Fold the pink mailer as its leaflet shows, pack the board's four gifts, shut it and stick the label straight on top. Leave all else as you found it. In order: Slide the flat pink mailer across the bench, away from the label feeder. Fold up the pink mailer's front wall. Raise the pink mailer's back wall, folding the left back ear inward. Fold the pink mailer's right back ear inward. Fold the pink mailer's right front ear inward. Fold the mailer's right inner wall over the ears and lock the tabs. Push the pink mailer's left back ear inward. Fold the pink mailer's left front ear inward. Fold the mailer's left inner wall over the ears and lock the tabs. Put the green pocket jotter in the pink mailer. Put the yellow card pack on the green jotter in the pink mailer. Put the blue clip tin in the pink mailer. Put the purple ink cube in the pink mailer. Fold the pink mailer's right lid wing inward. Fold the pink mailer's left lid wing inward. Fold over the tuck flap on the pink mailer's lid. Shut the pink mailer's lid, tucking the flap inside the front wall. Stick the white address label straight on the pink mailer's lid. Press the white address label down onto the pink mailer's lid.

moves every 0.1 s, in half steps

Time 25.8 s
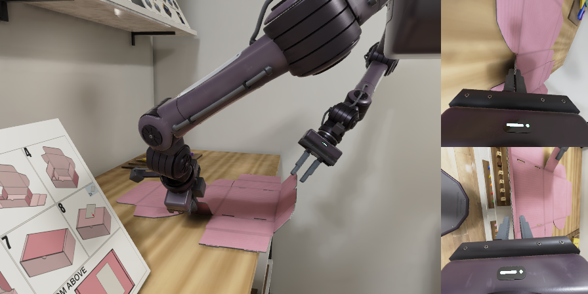C512 R555568480440577477420443519022e640486552 L485577442516570569516429569002e527487359

R501430498490498481500
R465448489488498473500e443486516
R440468485487498470500e409512502
R426484484486498467500
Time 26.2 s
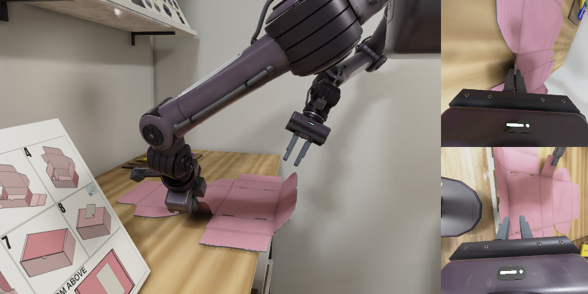C512 R546559477456584469410461522022e630482555 L485578443516570569516429569002e527487359

R418506482484498459500
R411522482481496455500
R411528482482496458500
R425532483486498464538
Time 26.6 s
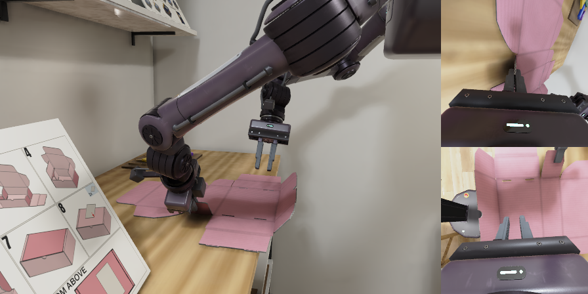C512 R527564474484589456403494523022e603489545 L485578442516570569516429569002e528487359

R456546485491500479500
R484564488
R496574491
R499570493
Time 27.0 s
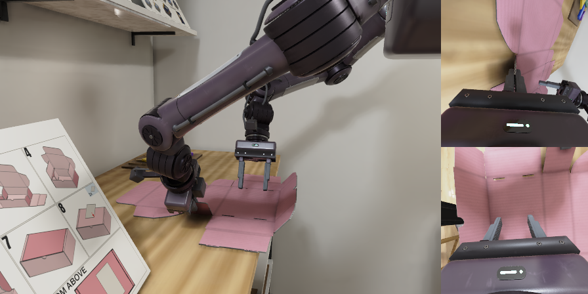C512 R523578471490588454403501522060e593493536 L485577442515570569516429569002e528487358

R499550497
R500528500
R502520501
R502518501
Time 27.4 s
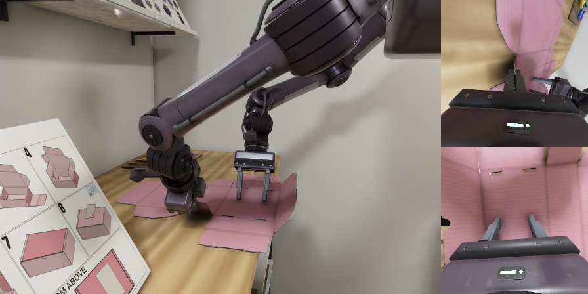C512 R522584471489588454403500523059e592495533 L485578442515571569516429569002e528487359

hold
hold
R504518500
R504520500
R504524500
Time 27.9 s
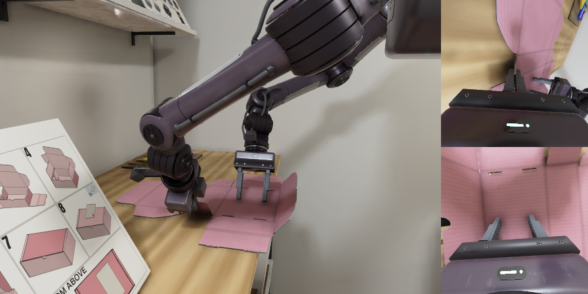C512 R522584471489588454403500523059e592495533 L485577442515571569516429569002e528487359

hold
hold
L503496506486500501505
L502492513472500505500e482482511
